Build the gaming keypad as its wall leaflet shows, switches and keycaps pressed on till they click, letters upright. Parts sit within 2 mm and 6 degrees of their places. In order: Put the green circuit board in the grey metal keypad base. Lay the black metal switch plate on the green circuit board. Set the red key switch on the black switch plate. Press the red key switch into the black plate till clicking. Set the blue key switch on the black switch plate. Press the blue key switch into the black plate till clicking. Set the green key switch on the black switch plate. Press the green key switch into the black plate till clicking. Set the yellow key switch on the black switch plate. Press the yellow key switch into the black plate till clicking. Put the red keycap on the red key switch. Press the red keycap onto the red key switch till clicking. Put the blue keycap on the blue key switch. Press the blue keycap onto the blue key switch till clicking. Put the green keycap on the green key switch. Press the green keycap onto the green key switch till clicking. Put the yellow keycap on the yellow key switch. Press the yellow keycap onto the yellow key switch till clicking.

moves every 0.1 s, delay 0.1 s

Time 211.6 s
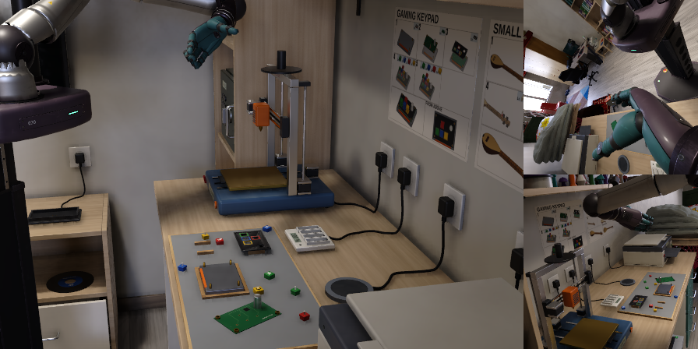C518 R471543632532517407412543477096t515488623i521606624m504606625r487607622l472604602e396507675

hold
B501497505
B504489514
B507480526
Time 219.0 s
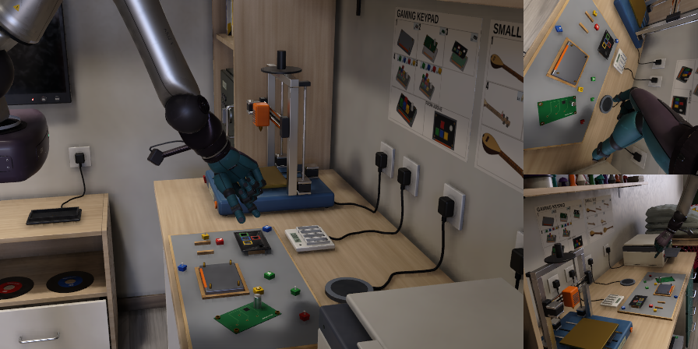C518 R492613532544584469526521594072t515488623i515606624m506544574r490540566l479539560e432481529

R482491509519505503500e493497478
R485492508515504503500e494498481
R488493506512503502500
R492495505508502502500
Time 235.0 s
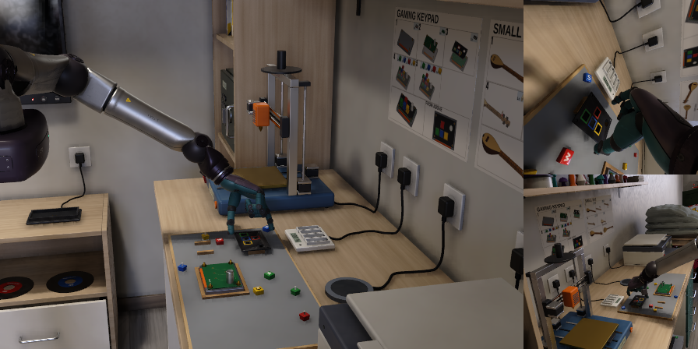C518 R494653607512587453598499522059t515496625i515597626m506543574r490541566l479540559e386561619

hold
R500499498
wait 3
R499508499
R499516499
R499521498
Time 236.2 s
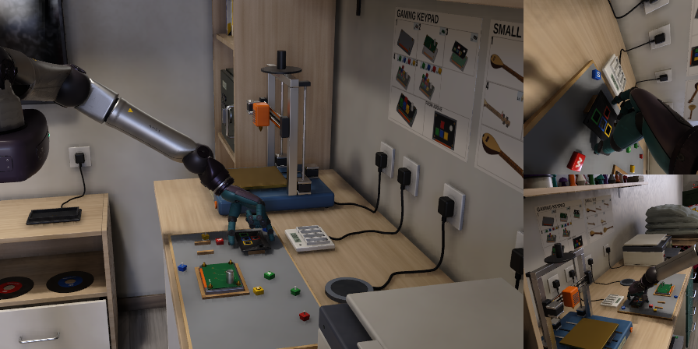C518 R495660607512587453598499522059t515496625i515597626m506543574r490541566l479540559e387567618

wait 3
Rt500504500i500496500
hold
Ri500496500
Rt500503500i500496500
Rt500504500i500496500
Ri500496500
Rt500503500i500496500
Rt500503500i500496500
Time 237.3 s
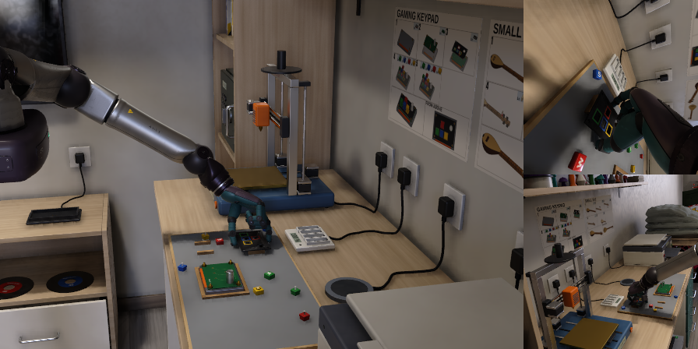C518 R495660607512587452598499522048t515503625i515589626m506543574r490541566l479540559e387568617

Rt499500500i500501500
Rt500503500i500497500m500500499r500500499
R499498499m500500497r500500497l500500498
R499489499i500496500
R499478498t500504500i500496500m500500497r500500497l500500497
R497469492m500500497r500500497
R494467483i500496500
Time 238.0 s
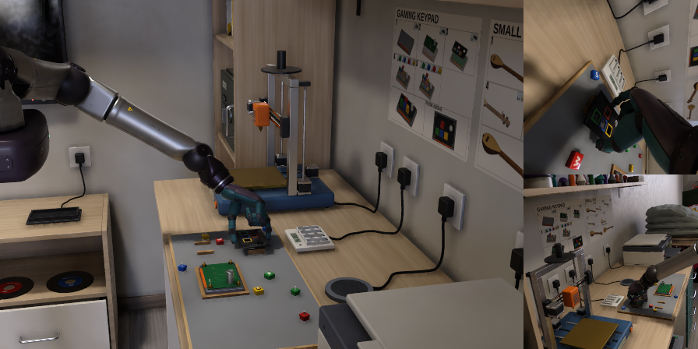C518 R495657607512587453598499522047t516504625i515588625m506544571r490541563l478540557e386565618

R489473468t499504500r500501498l500500499
R484482454
R480491442
R479496437
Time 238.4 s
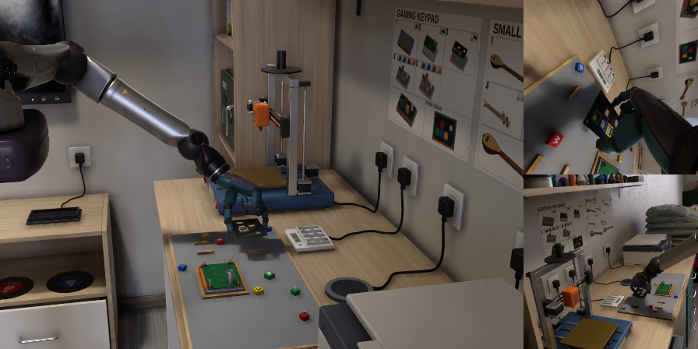C518 R491648596512587453598498522046t515504624i515588625m506544569r490541561l478540555e388549620

R478498435
R478499435
R477499436
R478501439
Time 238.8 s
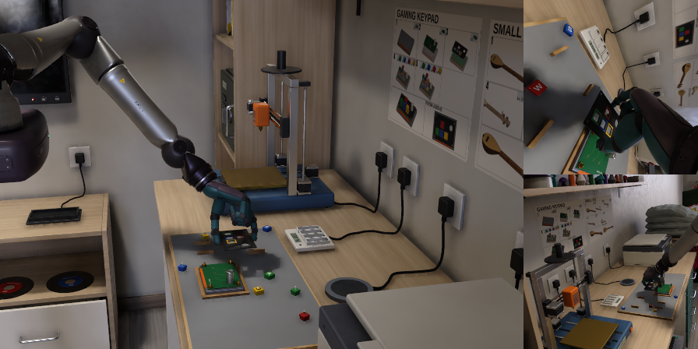C518 R484648575512587453598498522046t515504624i515588625m506544569r490541561l478540555e401535616

R482507452500500501500
R487513467
R493513482
R496508491
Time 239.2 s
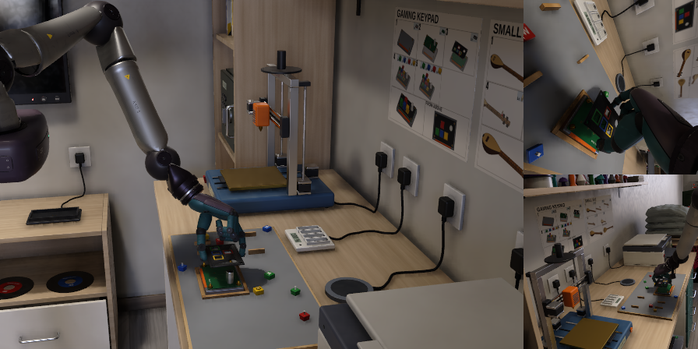C518 R479650561512587453598499522046t515504624i515588625m506544569r490541561l478540555e410531612

hold
hold
hold
R499500499
R499501500500501499500
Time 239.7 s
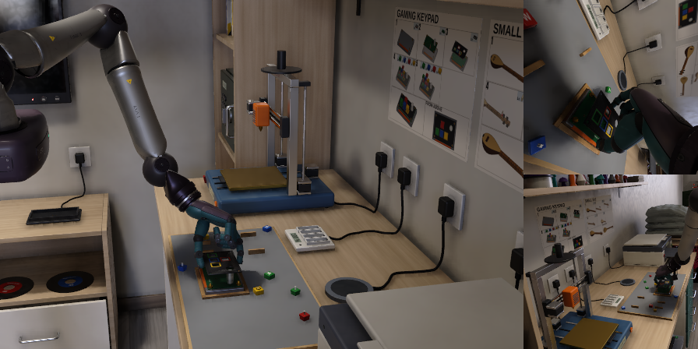C518 R479652559511587452598499522046t515504624i515588625m506544569r490541561l478540555e412533611

R499503500
R499504500
R499505499
R499505498
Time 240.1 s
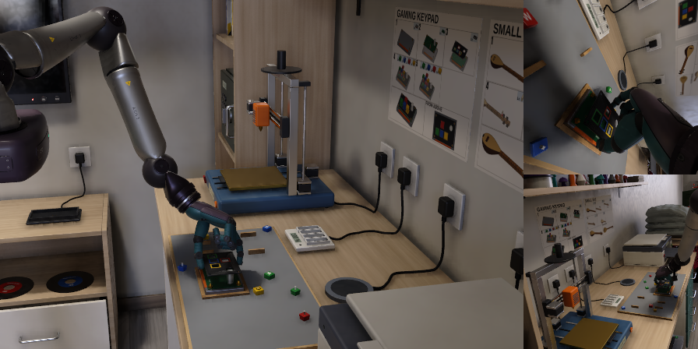C518 R478653560512587452598499521046t515504624i515588625m506544569r490541561l478540555e411535612

hold
hold
R500500499t501504500
hold
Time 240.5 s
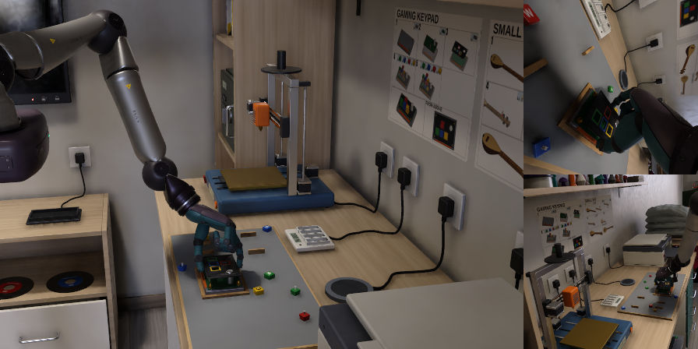C518 R478654559512587452598499521046t515504624i515588625m506544569r490541561l478540555e411536612

hold
hold
R499504499
R499508499500499500500
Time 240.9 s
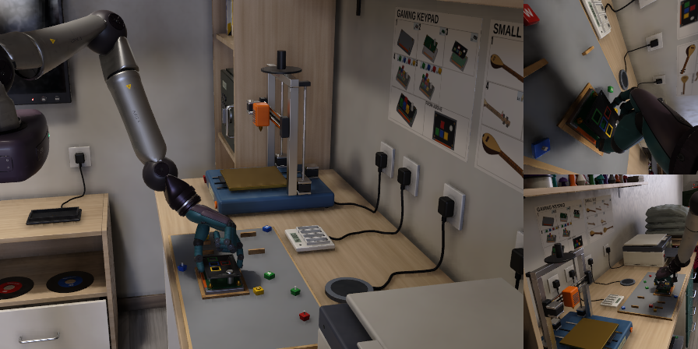C518 R479654559512587452598499521046t515504624i515588625m506544569r490541561l478540555e411536612

R499511499
R499510499
hold
hold
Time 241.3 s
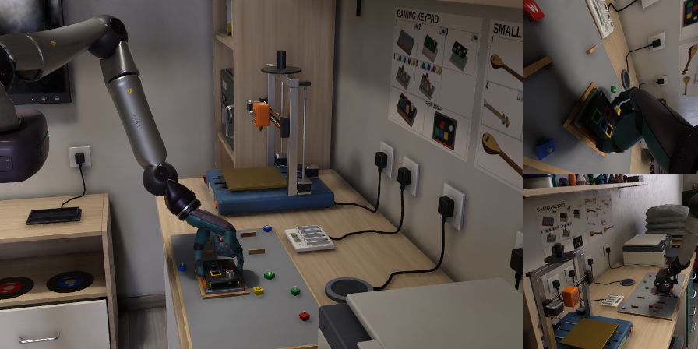C518 R479657559512587452598499522046t515504624i515588625m506544569r490541561l478540555e412539612

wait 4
R499500500
hold
hold
hold
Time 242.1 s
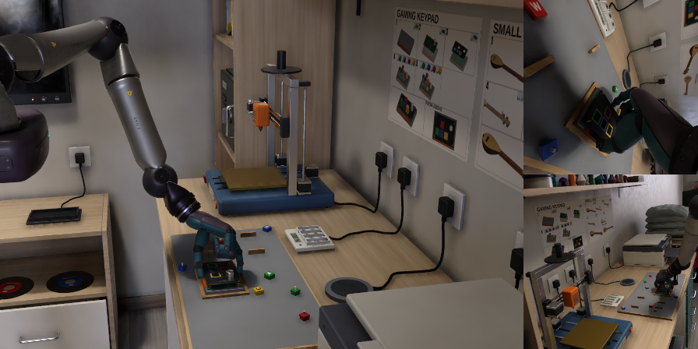C518 R478658560512587452598499522047t515504624i515588625m506544569r490541561l478540555e412540612

Rt500502500i500498500
Rt501500500i501500500
Rt500498500i500502500
Rt500496500i500504500
Rt500494500i500507500m500500501r500500501l500500501
Rm500500503r500499503l500500502
Rt500498500i500503500m500500504r500498503
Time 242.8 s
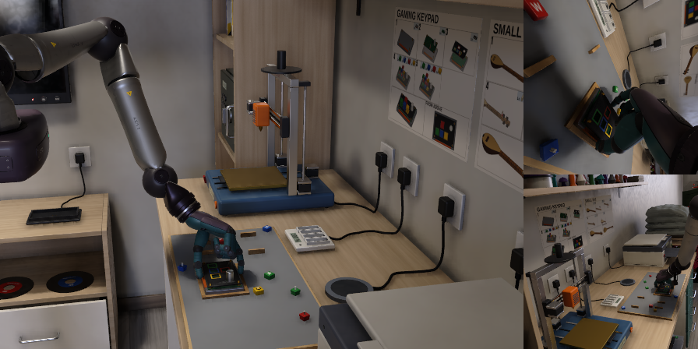C518 R478658560512587452598499522053t515500624i515592625m506544569r490541561l478540555e412540612

Rm500500504r500499503
Rt500501500i500499500r500500502l501500502
Rr500500502
Rm500500501
Rr500500501
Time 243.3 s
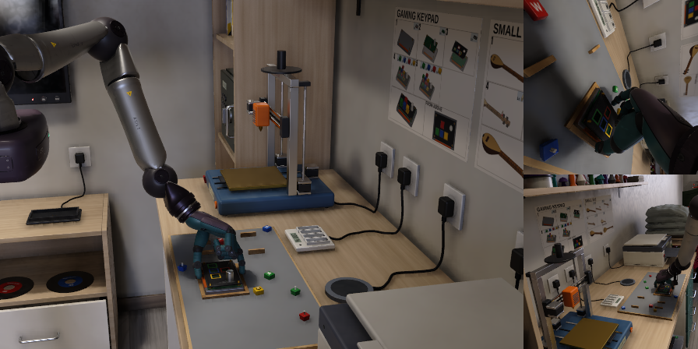C518 R478658560512587452598499522055t515499624i515595625m506543574r490540566l478539560e412540612

Rl500499501
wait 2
Rt501499500i500502500
Rt501495500i500506500
Rt500492500i500509499
Rt500491499i500508498
Rt500494499
hold
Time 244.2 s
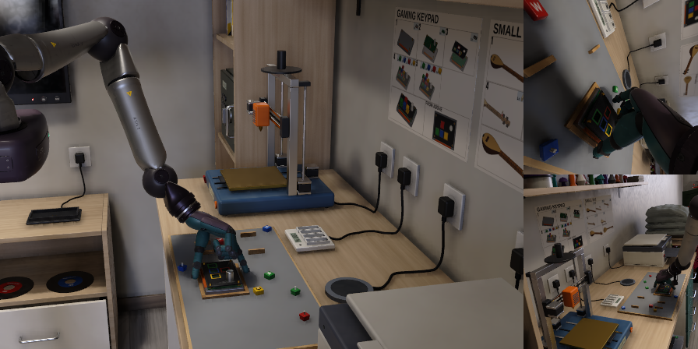C518 R478658560512587452598499522070t515489623i515604624m506543574r490540566l478539560e412540612

hold
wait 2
R500489499t500508501i500485502
R500479498t500511501i500481496
R503471495501499500500t500514500i500484494
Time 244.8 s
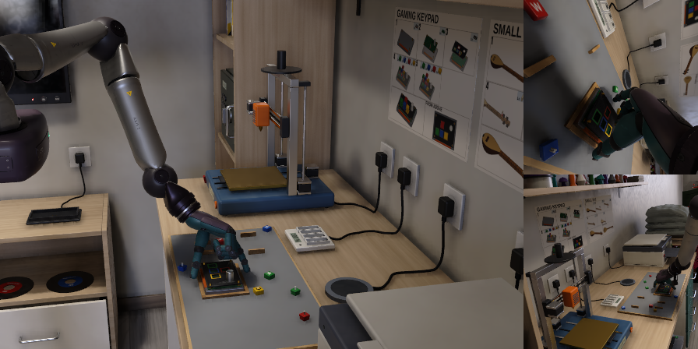C518 R478657560512587452598499522063t515492624i515597625m506543574r490540566l478539560e412537612

R507470490500498500500t500512496i501486483
R515477484500496500500t500512490i501489487
R521486479500494500500t500512484i501490491
R525494474500493500500t500510486i501490498
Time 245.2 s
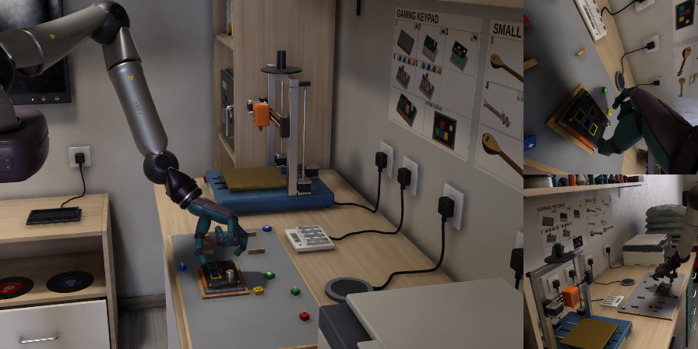C518 R482648557513587453597499525035t516509618i516577609m506543574r490540566l478539560e418528607

R527499473500492500500t501511491i501495499
R527501473500492500500t501510497i501495500
R528502473500492500500t501505499i501497500
R528502472500492500500i500497500
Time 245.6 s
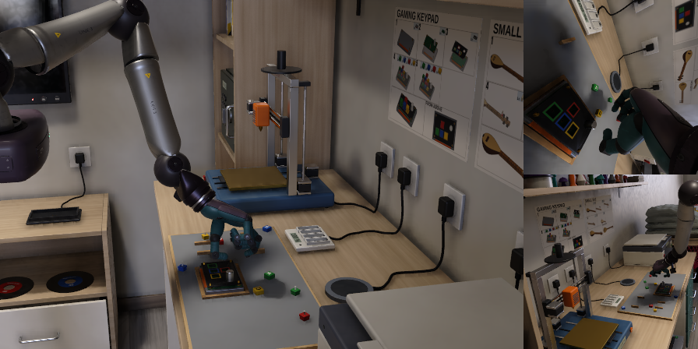C518 R491648548517587454594499533019t517522606i517569608m506543574r490540566l478539560e431527596

R528502472500492500500
R527502472500493500500t500503500
R527502473500493500500t500504500
R527502472500493500500t500501500i500499500
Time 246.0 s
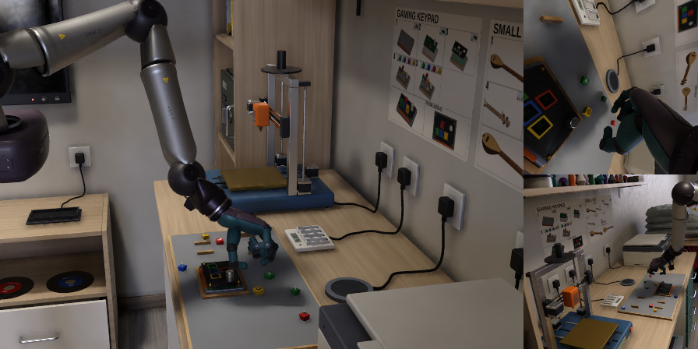C518 R500649540521587455591500541016t517524606i517567608m506543574r490540566l478539560e441527585

R527502472500492500500t500501499i500497499m500500498r500500498l501501498
R527502472500492500500i500499500m500500499r500501500l501500500
R527502472500492500500t500502499i500498499m500500498r500501498l500501499
R527502472500492499500t501501501i500501501m500500501r500500501l500500501
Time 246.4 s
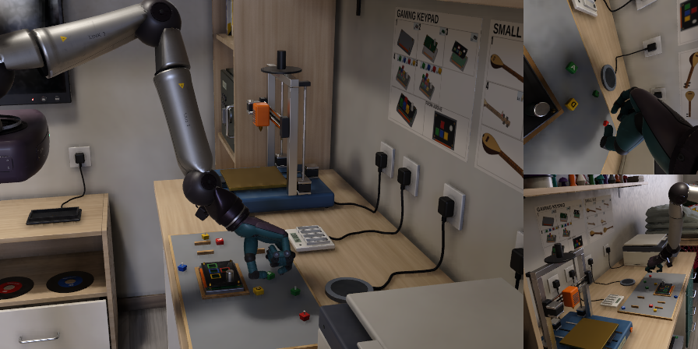C518 R510650531524587456587500549013t517526606i517565607m506543573r490540565l479539559e449528573

R527503472500492499500
R526506473500493500500t500500501
R525510475500493500500e514516469
R518516482e511520477
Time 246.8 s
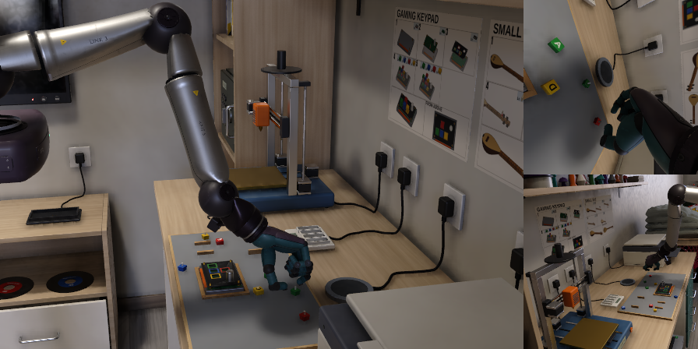C518 R519651522528586458583500556013t517527607i518566608m506543574r490540566l479539559e455531561

R511521489e508523485
R504516495501498500500e505518491
R501509497e502511497
Re501506499
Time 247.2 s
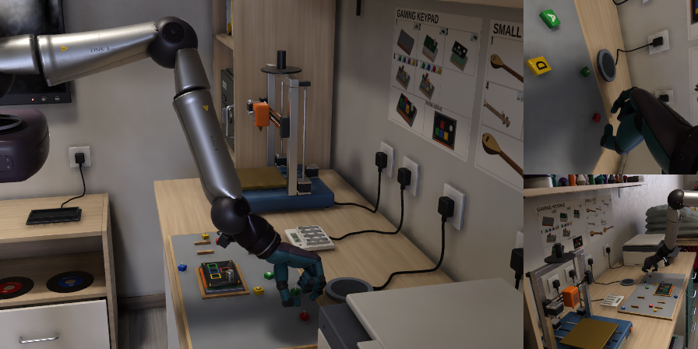C518 R523657519530587460580500559013t517527607i518566608m506543574r490540566l479539559e457537557

R499500499500500499500
R499500500
hold
hold
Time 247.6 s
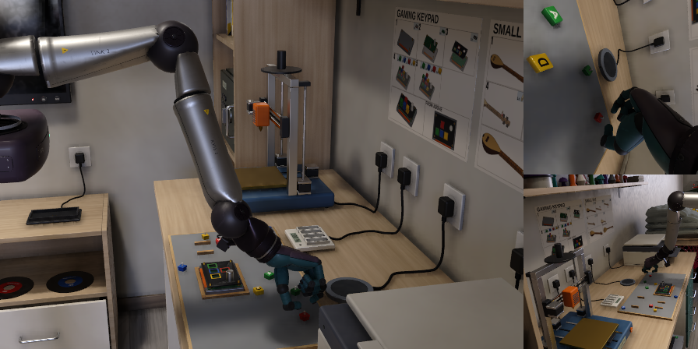C518 R523657519530587460580500560013t517527607i518566608m506543574r490540566l479539559e457538558

hold
R499507499500501500500
R500514499
R500518499
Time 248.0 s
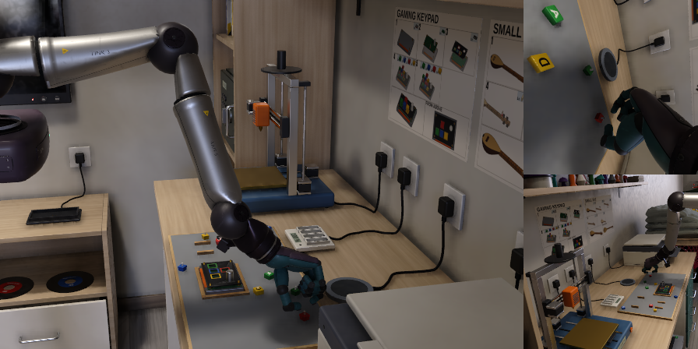C518 R523659519530586460581500559013t517527607i518566608m506543574r490540566l479539559e457539558

R500516500500501500500
R499511500
hold
hold
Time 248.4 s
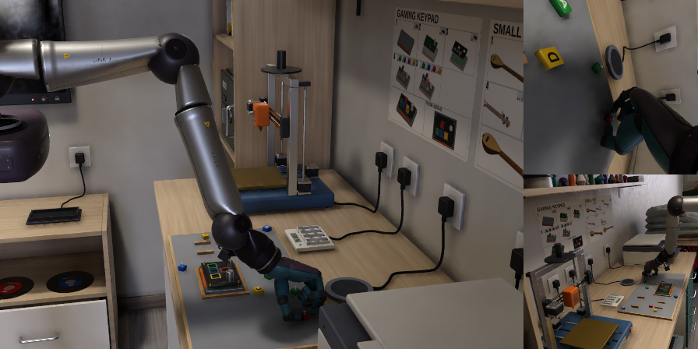C518 R523664519530587459581500558013t517527607i518566608m506543574r490540566l479539559e457544558

hold
hold
Rt500505500i500494500
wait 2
Ri501494500
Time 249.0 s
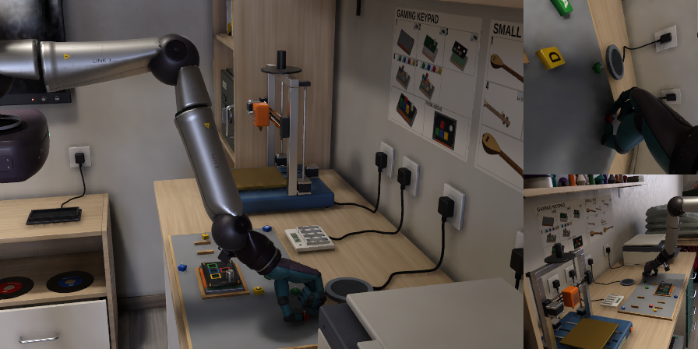C518 R523664519530586459581500558007t517530607i518562608m506543574r490540566l479539559e457544558

Rt500502500i501494500
Rt500498499i500499499
Rt500501498i500498497m500500499r500500499l500500499
Rt501504497i501496496m500500497r500500497l500500497
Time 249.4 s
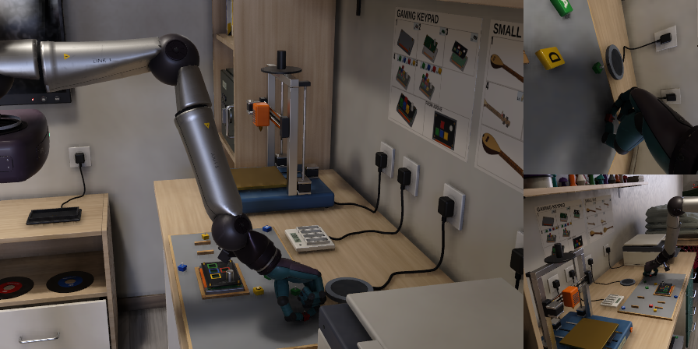C518 R523664519530586459581500558005t517531607i518559609m506543574r490540566l479539559e457544558

Rt501506497i501495497l501500497
Rt501504498m500500497r500500497
R499493499t500505498i501493497m500500497r500500497l501501498
R499484499m500500497l500500498
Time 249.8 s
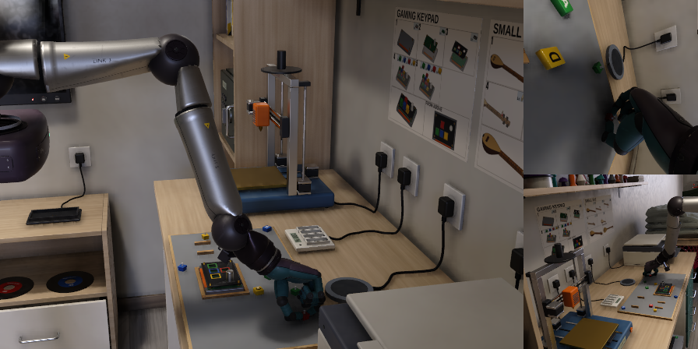C518 R523664519530586459581500558004t518533606i518559608m506543570r490540563l479539556e457543558

R497473502500501500500m500500497r500500497l500500498
R494466507500502500500m500500497r500500497l500500498
R485466515500504500500
R474473526500507500500m500500497r500501498l500501498
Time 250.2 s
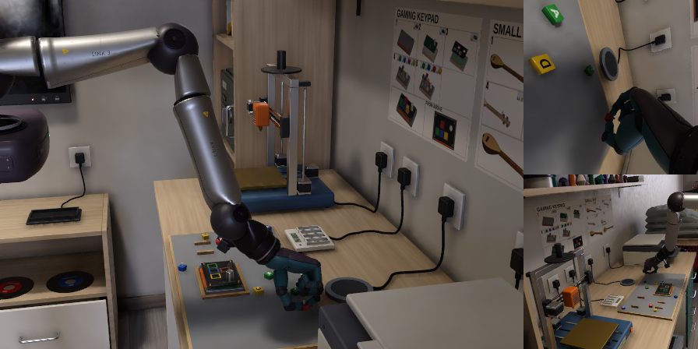C518 R522656520529586459582500557003t518533606i518559608m506543566r490540559l479540554e456534561

R464482536500509500500
R457491543500511500500
R454496546500512500500m500501499r499501498l500501499
R453498547500513500500
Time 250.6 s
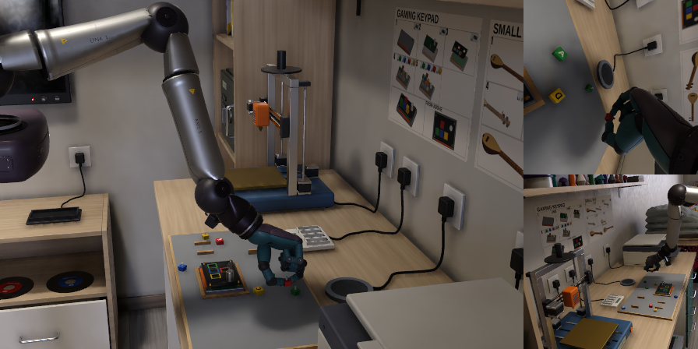C518 R512650529526587457586499550003t518533606i518559608m506543564r490541558l479541552e450529572

R452499547499513501500
R452499547499513501500m500501499r500502499l500501499
R453500547499513500500
R453501546500513500500e431512559
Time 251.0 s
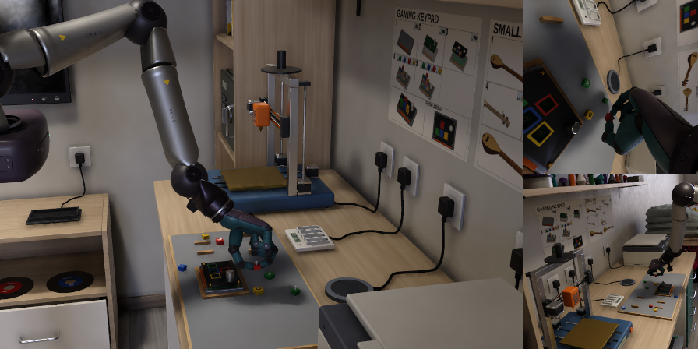C518 R495650547518587453593500536004t518533606i518559608m506545563r490542556l478542551e430529598

R460506539500511500500
R471513528500508500500
R483516516
hold
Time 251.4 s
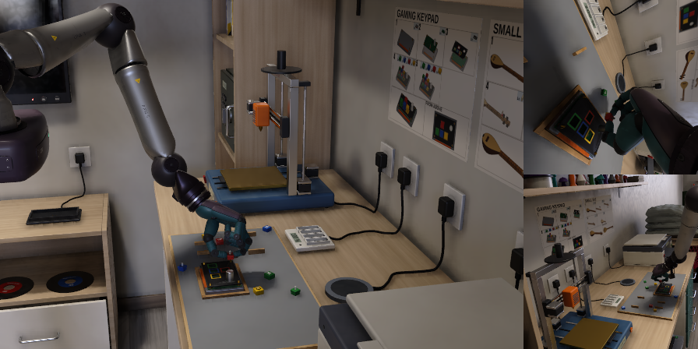C518 R483652559512586451597500524004t518533606i518559608m506545563r490543556l478542551e413535611

R497506502
hold
R499500499
hold
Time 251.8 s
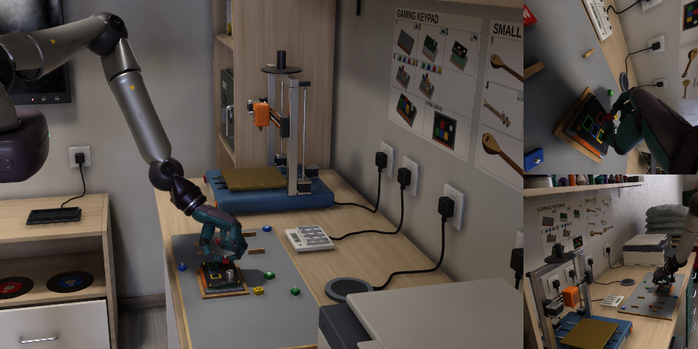C518 R481655561512586451597500523004t518533606i518559608m506545563r490543556l478542551e412537612

R499500499
R499503498
R499507498500499500500
R499510498
R499510499
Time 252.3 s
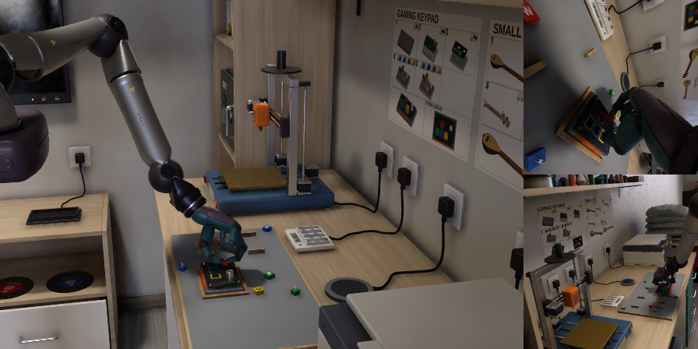C518 R481656561512586451597500524004t518533606i518559608m506545563r490543556l478542551e412538612

R499509498
R499507499
hold
hold
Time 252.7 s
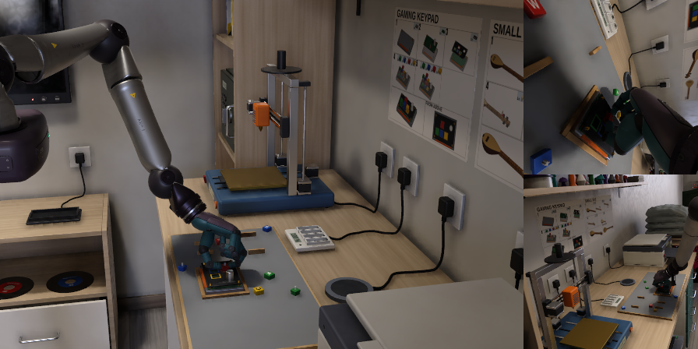C518 R481659560512586451597500524004t518533606i518559608m506545563r490543556l478542551e412541612

R499501499
hold
hold
Rt500502499i501496499
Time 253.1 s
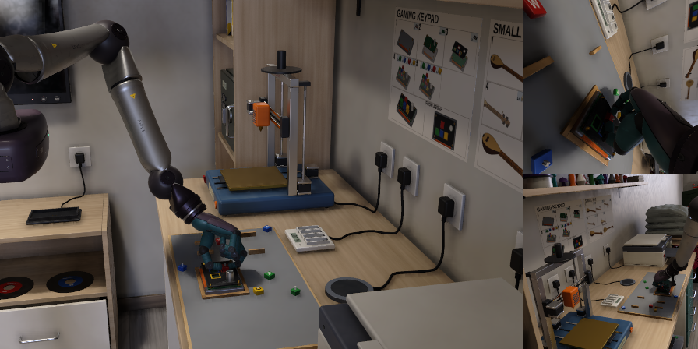C518 R481659560512586451597500524004t518533606i518559608m506545563r490543556l478542551e413541612

Rt500501500i500499500
Rt500498500i500502500
Rt500495501i499505500
Rt500495501
hold
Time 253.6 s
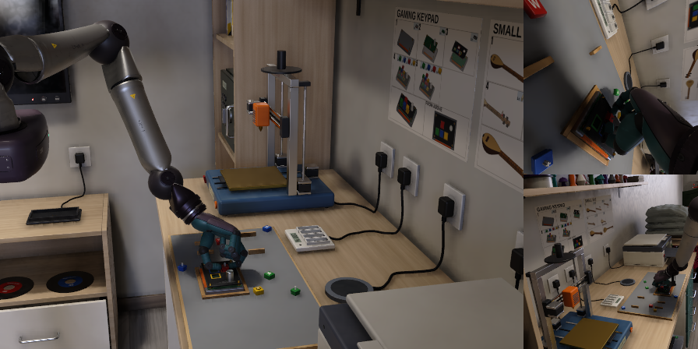C518 R481659560512586451597500524008t518530606i518562607m506545563r490543556l478542551e413541612

Rt500497500i499503501
hold
R499495498
R498486498
R494482497t500501500i499502500m500500501
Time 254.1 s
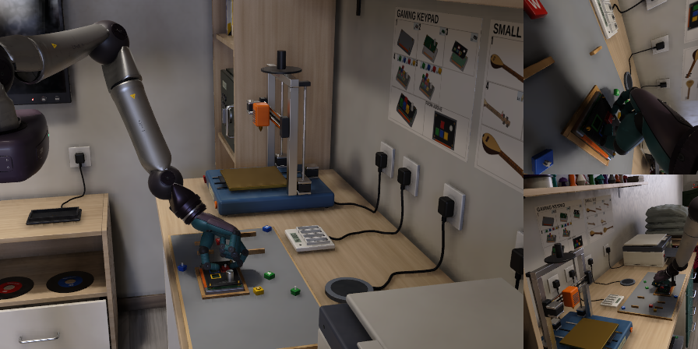C518 R481659560512586451597500524013t517527606i517565608m506545563r490543556l478542551e413540612

R485485496i500501500m500499505r500499502l500499501
R482494495m500499506r500498506l500498503
R487502497i500499500m500500506r500498504l500498505
R493509498m500500506r500499507l501499503
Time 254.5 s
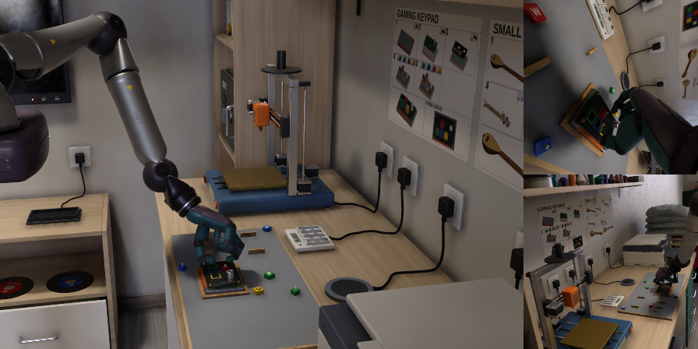C518 R478655560512586451597500524012t518528606i517566608m506544567r490542558l478541552e411537612

R497514499m500499505r500499505l501499505
R499513499m500499504r500499505
Ri500501501r500500502l501499504
R498510500
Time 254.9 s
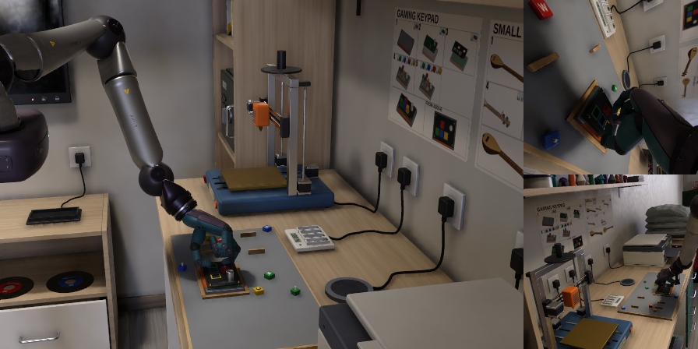C518 R477657559513586451597499524011t518528606i518564606m506543573r490540565l479539558e411540612

Ri499502503l500500501
R497509501500499502500i499502504
Ri499503505
hold
